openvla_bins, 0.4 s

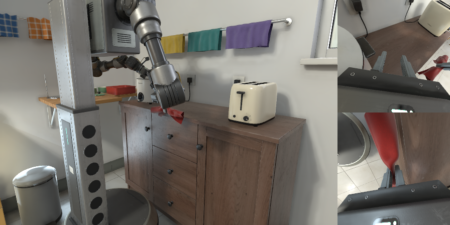R -14 -15 1129, 26 86 44, 67 -49 55, 10. L -81 -231 1399, 84 53 8, -6 23 -97, 40. Base. Camera 1080, -1 -97 -23

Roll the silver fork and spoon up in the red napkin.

134 127 132 128 128 128 12 128 128 128 128 128 128 93 128 128 128
